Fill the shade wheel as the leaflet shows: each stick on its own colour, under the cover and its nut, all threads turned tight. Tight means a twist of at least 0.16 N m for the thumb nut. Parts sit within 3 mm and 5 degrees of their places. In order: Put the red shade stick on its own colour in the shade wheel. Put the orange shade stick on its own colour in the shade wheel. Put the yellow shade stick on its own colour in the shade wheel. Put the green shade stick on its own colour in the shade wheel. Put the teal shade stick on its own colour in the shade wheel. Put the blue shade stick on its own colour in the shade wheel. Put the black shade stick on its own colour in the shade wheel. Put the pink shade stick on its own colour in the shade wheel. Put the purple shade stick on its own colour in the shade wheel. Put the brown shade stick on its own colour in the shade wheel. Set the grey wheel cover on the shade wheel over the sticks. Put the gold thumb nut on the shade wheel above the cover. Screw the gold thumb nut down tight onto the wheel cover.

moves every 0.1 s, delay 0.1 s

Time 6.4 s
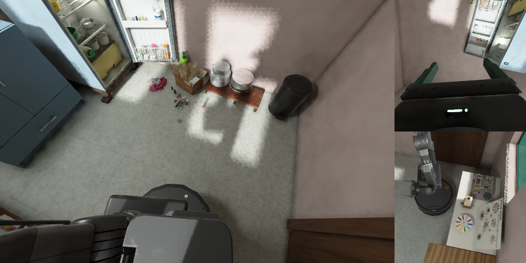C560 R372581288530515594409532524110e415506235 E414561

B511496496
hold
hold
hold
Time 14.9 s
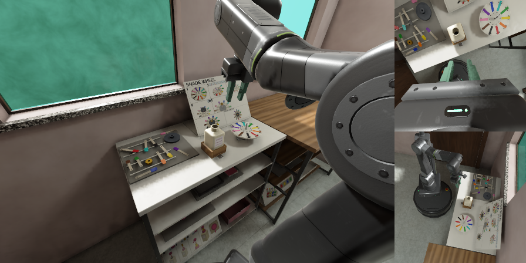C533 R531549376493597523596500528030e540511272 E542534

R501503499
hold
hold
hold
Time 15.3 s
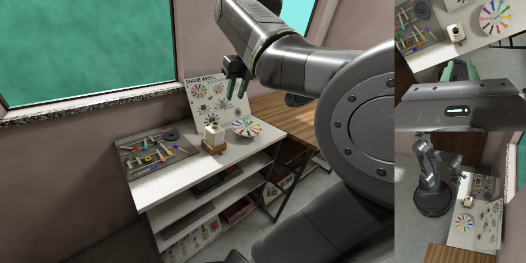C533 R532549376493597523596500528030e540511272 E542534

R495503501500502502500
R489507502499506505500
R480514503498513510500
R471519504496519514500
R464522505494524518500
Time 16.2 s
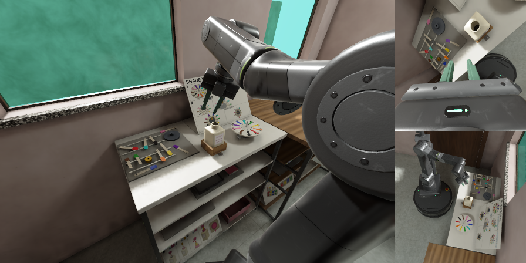C533 R505565380465592520588539471030e538511277 E542534

R440532510486525520500
R439531510486523519500
R440531509485522519500
R440532510484521518500
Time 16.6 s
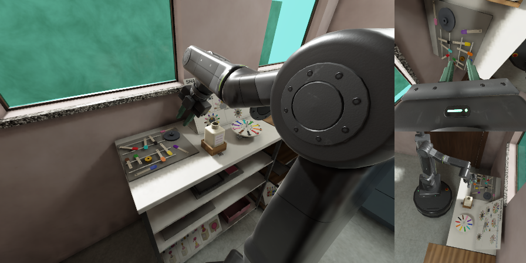C533 R479579385447583517557550434030e533513287 E542534

R440532510483520518500
R440532510482520519500
R441531510480520519500
R443531509478519519500
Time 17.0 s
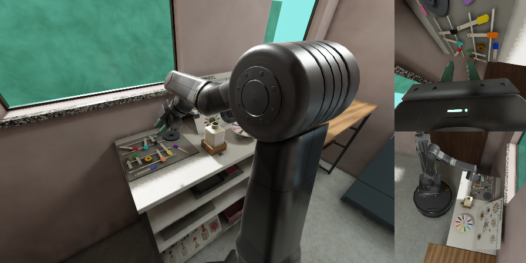C533 R453593389431571515520538410030e523517301 E542534

R446531509478518519500
R455528508480515516500
R466524506484511513500
R479518503489507509500
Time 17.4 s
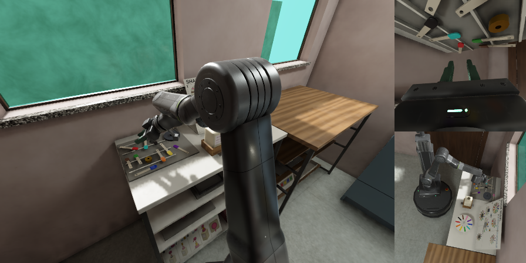C533 R431606392419557513491509401030e513524314 E542534

R490512502495503505500
R497505501498501502500
R500501500
hold
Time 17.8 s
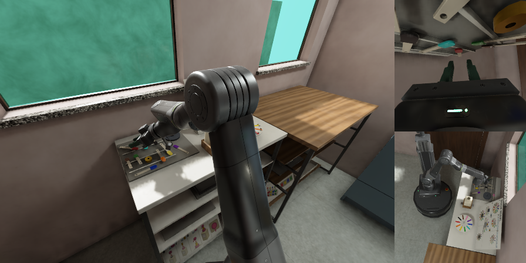C533 R427611393416553512485500401030e511526317 E542534

hold
R500503500
R500507500
R500511500
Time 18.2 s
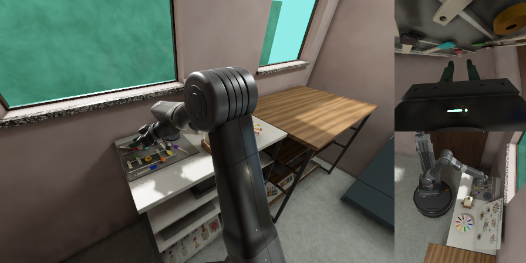C533 R426612393416553512485500401030e511526318 E542534

R500512500
R500509500
R500505500
hold
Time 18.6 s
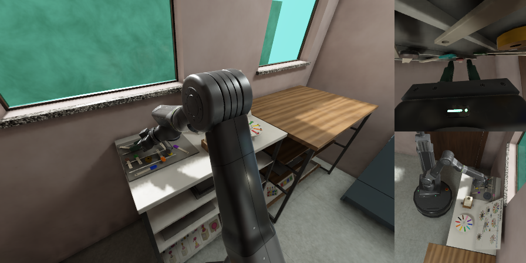C533 R426616394416553512485500401030e510528320 E542534

hold
R501500499501500500469
hold
hold
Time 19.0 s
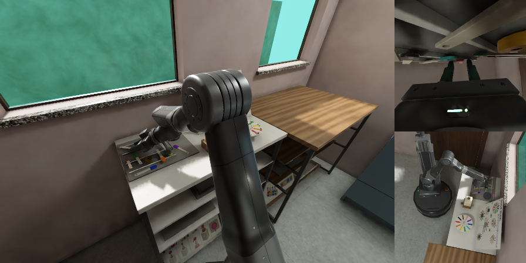C533 R426617394416553513485501401030e510528320 E542534

R500499500
hold
hold
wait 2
R501493499
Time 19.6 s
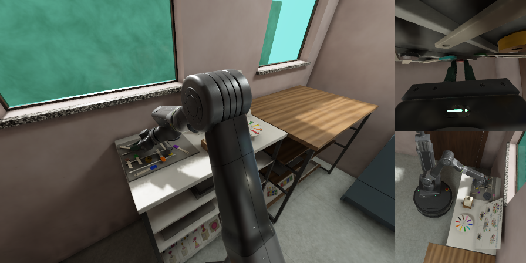C533 R426617394416553513485501401017e509528320 E542534

R502484499
R508472500500501500500
R517461502500503500500
R532455504500506500500
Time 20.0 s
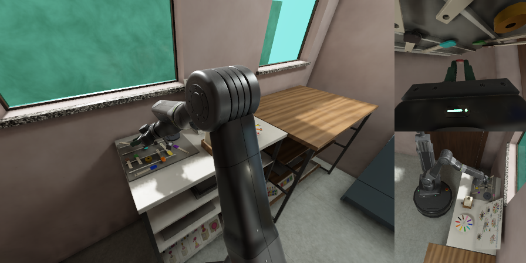C533 R430606394416553514483501401017e514524314 E542534

R545453504500508500500
R554457506500509500500
R559463507500510500500
R563470507500510500500
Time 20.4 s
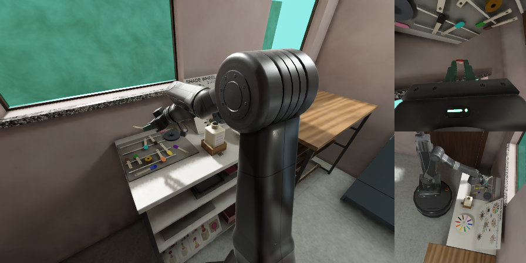C533 R452587397419553525470500404017e526516301 E542534

R566474507500510500500
R568480507500511500500
R569484507500511500500
R570488507500510500500
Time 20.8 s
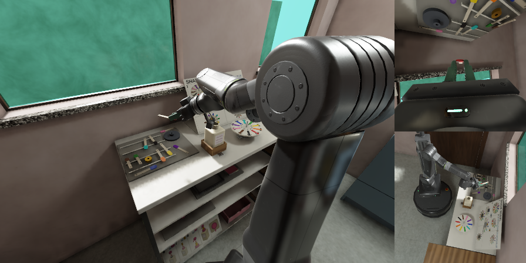C533 R481578400424552538456500410017e536513291 E542534

R571492508500510499500
R571495508500511499500
R572498507500511500500
R572503507500511500500
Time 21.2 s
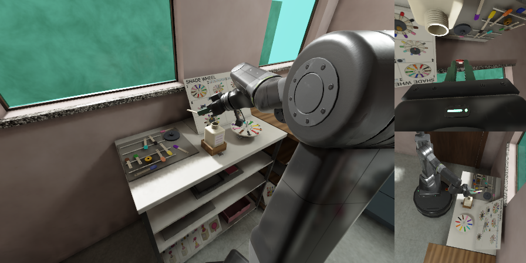C533 R512575403431553549442500418017e540512287 E542534

R572507508500511500500
R571511508500511499500
R570515508500511499500
R569521507500511500500
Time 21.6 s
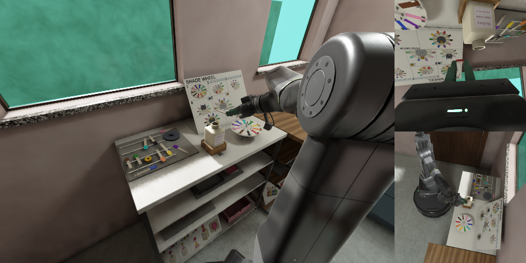C533 R542579407440553560430500429017e545513291 E542534

R567527507500511500500
R562532507501510499500
R556536506501509499500
R544536504500508500500
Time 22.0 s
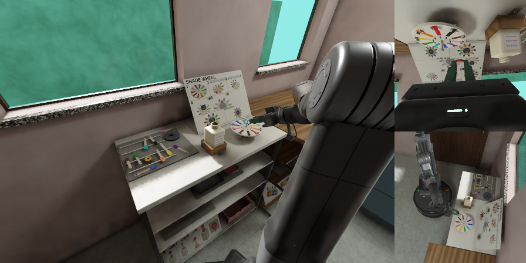C533 R569593410449552568420501440017e555516300 E542534

R531532502500506500500
R517524501
R506516500
R501508499500501500500
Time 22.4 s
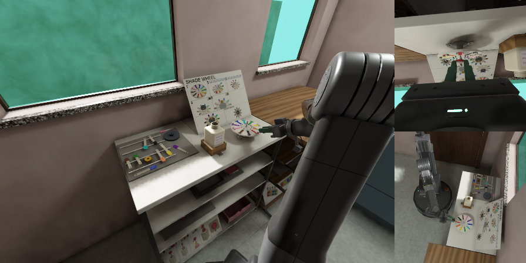C533 R578604411453552571417501444017e560519306 E542534

R500502499
hold
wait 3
R499498499
R498498499
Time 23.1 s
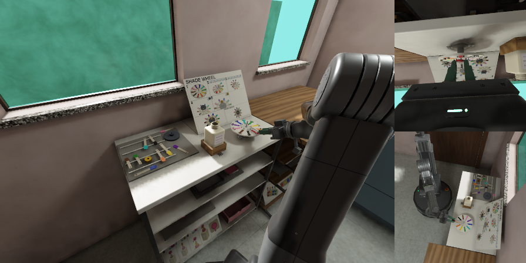C533 R578605411453552571417501445017e560519307 E542534

hold
hold
hold
R500502499
R500505499
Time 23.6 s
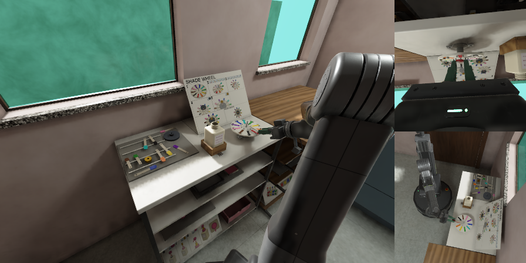C533 R578605411453552571417501445017e560519307 E542534

R500506499
R499505499
R499504499
R499504499499500500514
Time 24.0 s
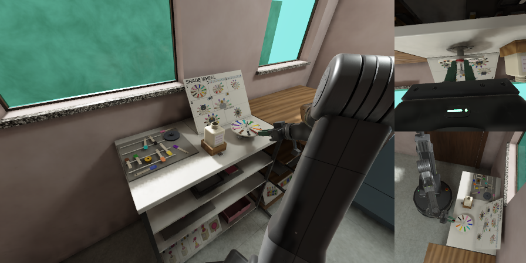C533 R578607411453552571417501445017e561520308 E542534

hold
hold
hold
hold
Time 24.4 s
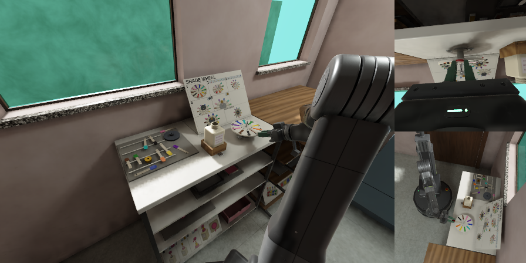C533 R578608411453553571417500445031e561520308 E542534

hold
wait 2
R500493499501500499500
R499484498502499497500
R492474492504499490500
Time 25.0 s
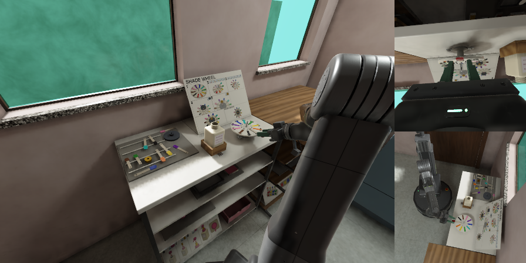C533 R577605410454553571417502444031e560519306 E542534

R485467486508499481540
R476466480510498471540
R472470477510498465540
R470476477508497465540
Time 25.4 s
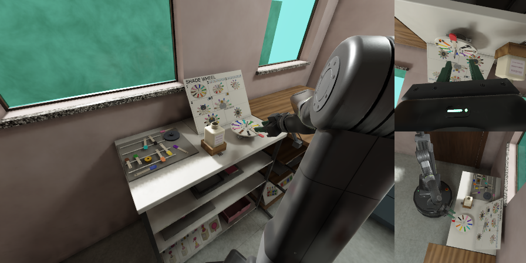C533 R568592403474557578427541445063e545512285 E542534

R471483479504497468539
R476488484502497474500
R480490489501498480500
R482494491499498484500
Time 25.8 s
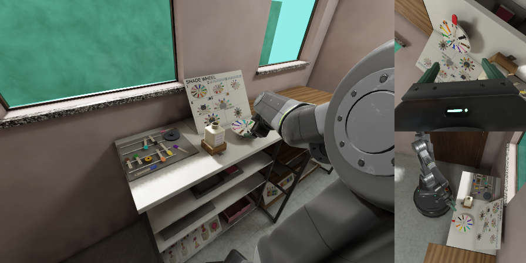C533 R558586396495560580452569445102e540511268 E542534

R482495492499498485500
R482495492498498485500
R480496491497497484500
R473497489496497481500
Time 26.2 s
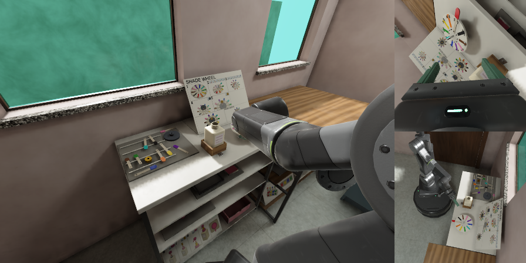C533 R549584392506563578471576441102e541512262 E542534

R463497487494496476500
R450497485490494471500
R440500484486493468500
R434503485483492469500
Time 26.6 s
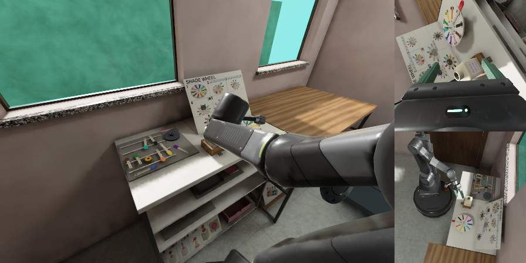C533 R528583385528566570508571430102e543511266 E542534

R432507487481492472500
R432512490480492475500
R432516493479492478500
R433521496479492482500
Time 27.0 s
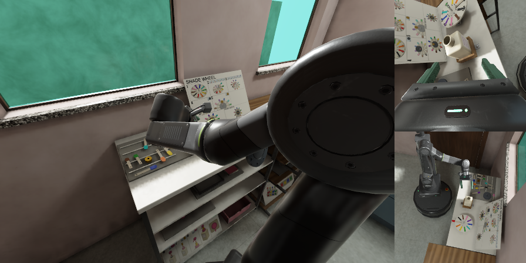C533 R499587381547569555539540417102e526513284 E542534

R434526500480493486500
R437530504482494489500
R443533506485495491500
R455534507488496494500
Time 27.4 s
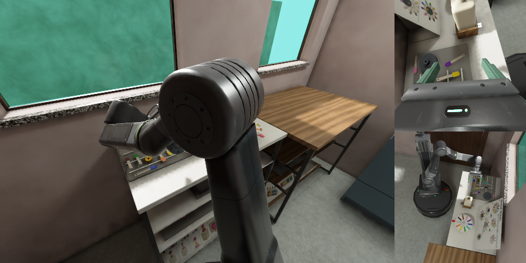C533 R471600381556572542552509415102e500523299 E542534

R468531506492497496500
R482523504496498498500
R493516502498499500500
R499508501
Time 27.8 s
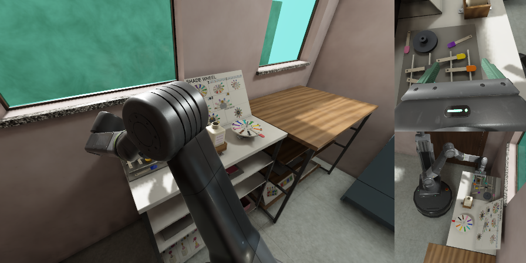C533 R462610383558573537554500416102e489530305 E542534

hold
hold
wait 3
R502500501
hold
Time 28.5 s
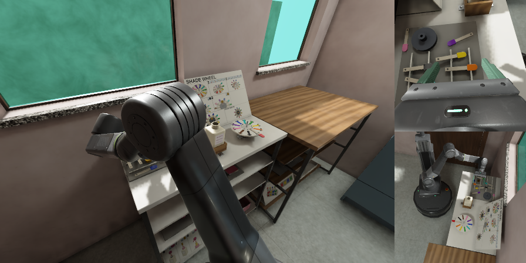C533 R461611383557573537555500416102e489530305 E542534

hold
hold
R501503500
R501507500
R502510500
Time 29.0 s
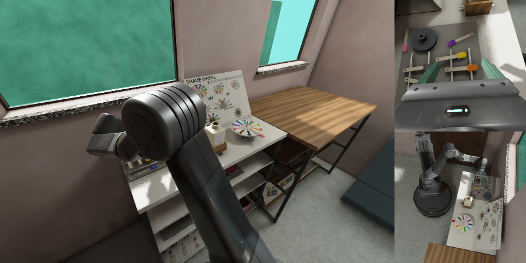C533 R462612384557573537555500416102e489531306 E542534

R502511499
R501509499
R501506500
R501503500
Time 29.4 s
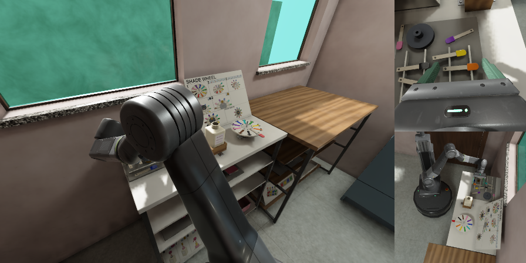C533 R462616384557573537555500416102e488532307 E542534

R501501500
hold
R501499500500499500460
R501499500500499500460
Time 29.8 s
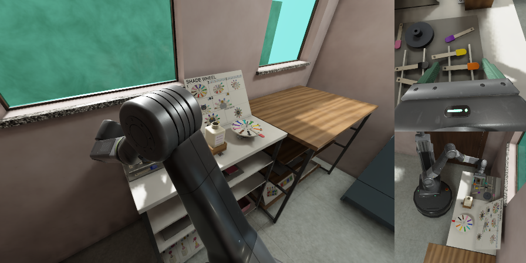C533 R462617384557573537555500416102e488532307 E542534

R501500500500500500460
R501500500
hold
hold
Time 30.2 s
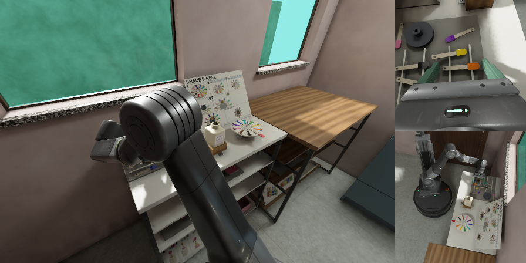C533 R462617384557573538555500417102e488532307 E542534

hold
R501499499500500500490
R501499499500500500490
R501500500500500500490
hold
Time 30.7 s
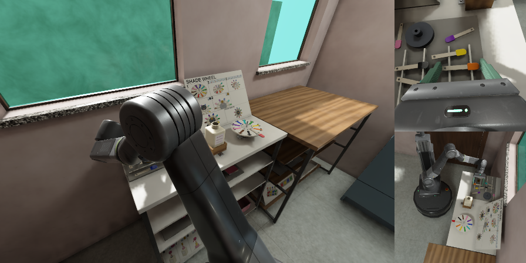C533 R462617384557573538555500416091e488532307 E542534

hold
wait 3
R501493500
R502484499
R508472498500499501500
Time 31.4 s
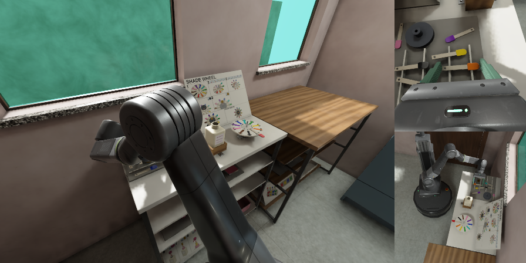C533 R462615384557573538555500417091e489531306 E542534

R517461498500498500500
R531454496500496500500
R543453495500494500500
R552456497500493500500
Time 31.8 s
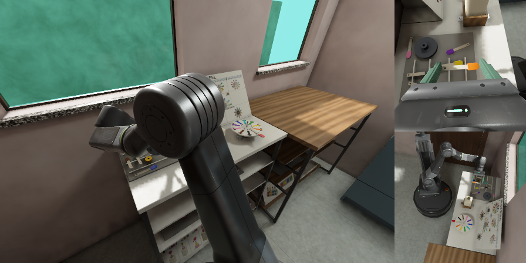C533 R472598382555573540559500419091e504521298 E542534

R558461500500492500500
R561468504500492500500
R563473508500492499500
R565479513500492499500
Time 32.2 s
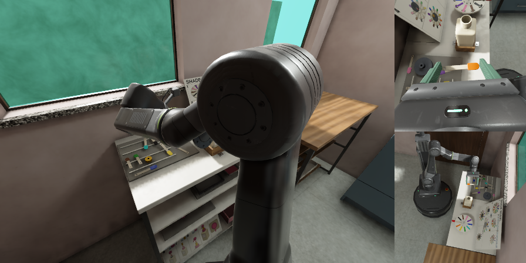C533 R497582383549573547568500427091e525513287 E542534

R566484516501491500500
R566489519501491500500
R565493521501491499500
R565498524501491499500
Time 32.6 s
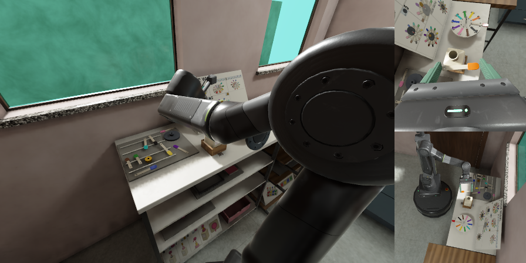C533 R525576391543573553578500437091e536511279 E542534

R564502526500491500500
R562508529500492500500
R560514532501492500500
R557521534501491500500
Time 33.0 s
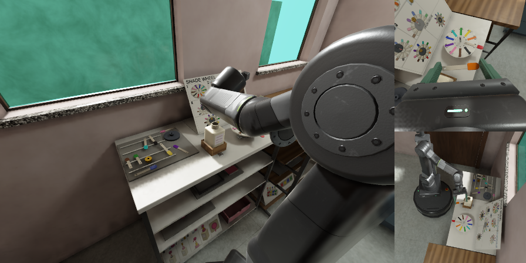C533 R552578403535573558585500448091e538512283 E542534

R554526536501491499500
R548532536500492499500
R542537534500493500500
R532538527501495500500
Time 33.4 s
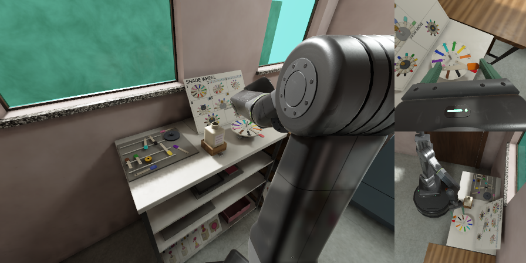C533 R574591418528573562592500460091e541515300 E542534

R521534519501497500500
R511526511500498500500
R505517505
R501508501
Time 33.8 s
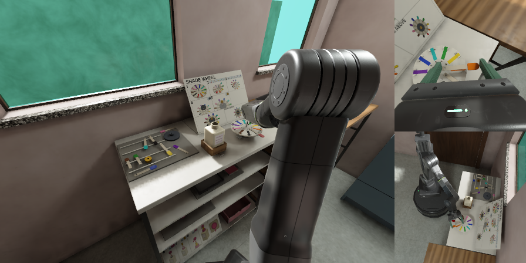C533 R582604425525573564593500464091e544519310 E542534

hold
hold
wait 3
R499499498
hold
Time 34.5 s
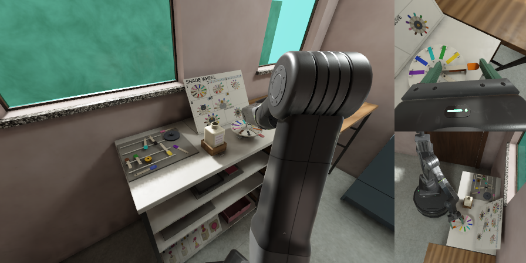C533 R582605425525573564593500464091e544519311 E542534

R499499499
hold
hold
R500502499
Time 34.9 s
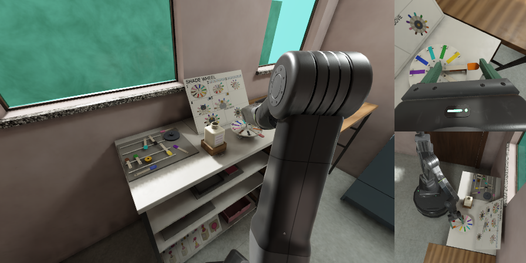C533 R582605425525573564593500464091e544519311 E542534

R500505499
R501506499
R501505499
R500504499
